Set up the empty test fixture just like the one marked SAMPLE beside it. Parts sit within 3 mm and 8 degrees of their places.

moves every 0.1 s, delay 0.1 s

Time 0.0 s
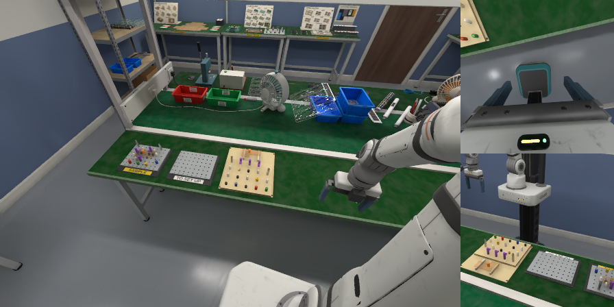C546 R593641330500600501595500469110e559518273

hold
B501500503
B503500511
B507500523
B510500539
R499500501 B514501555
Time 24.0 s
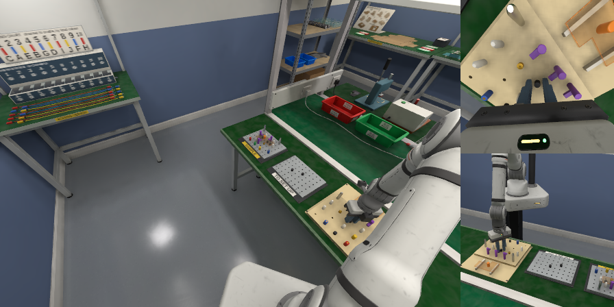C546 R631695340500600500600500493022e602553310

R500499500500500500478
hold
hold
hold
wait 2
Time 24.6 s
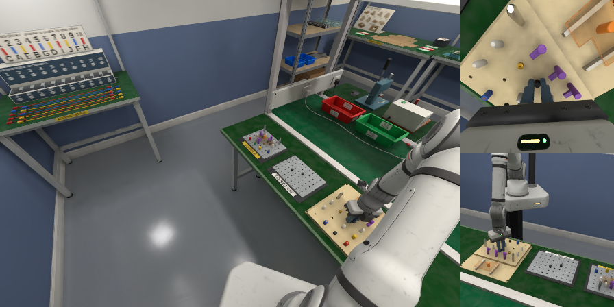C546 R631695340500600500600500493012e602553310

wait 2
R500497499
R500494499
R500488500
R499484502
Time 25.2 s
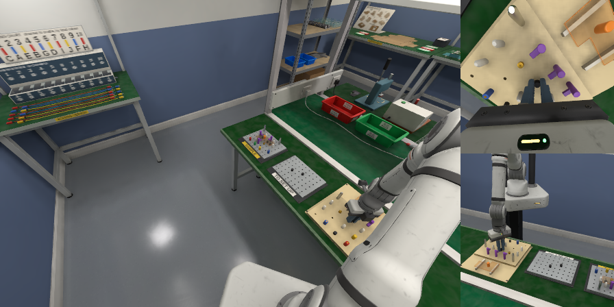C546 R631693340500600500600500493012e601552309

R496481508
R491482515
R485485527499499500500
R480488538499498500500
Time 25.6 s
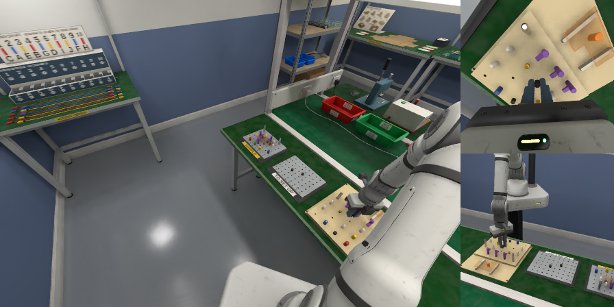C546 R627685346500600500600500494012e595548309

R476493546500498500500
R474497549501498500500
R473499550501498500500
R473500551500498500500
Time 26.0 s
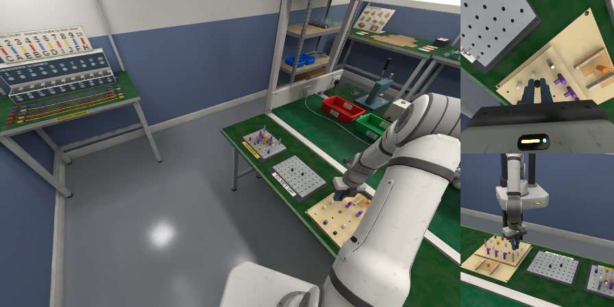C546 R619684362500600500600500496012e589549315

R473501550500498500500
R473502550500498500500
R474504549501498500500
R475507547501498500500
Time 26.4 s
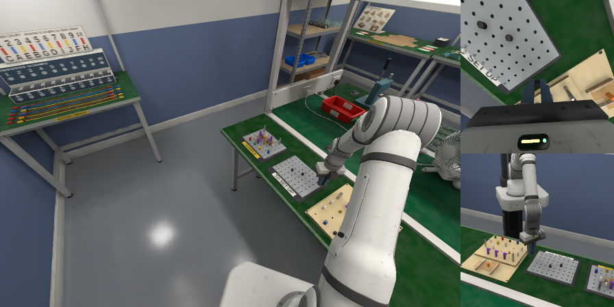C546 R606684385500600499600500499012e580558328

R479510538501498501500
R484512529
R491511516500499500500
R496510508
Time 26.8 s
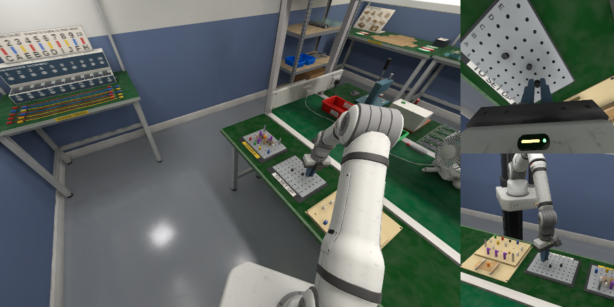C546 R599689398500600500600500502012e576566334

R499506502
R501503500501500500500
hold
hold
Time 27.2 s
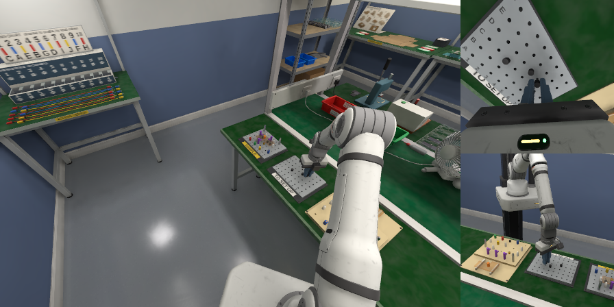C546 R599691398500600500600500502012e577567335

R500500500
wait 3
R500501500
R499503501
R499504501
R500505500
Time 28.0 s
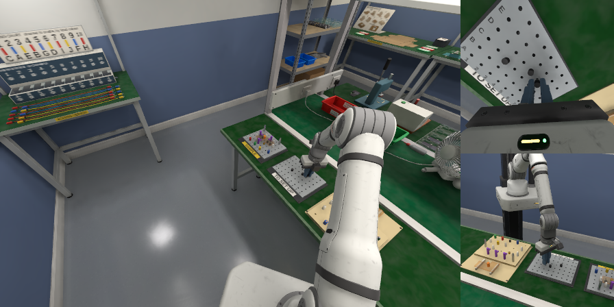C546 R599692398500600500600500502012e576568336

R500505499
R500506499
R500506500
R500504500
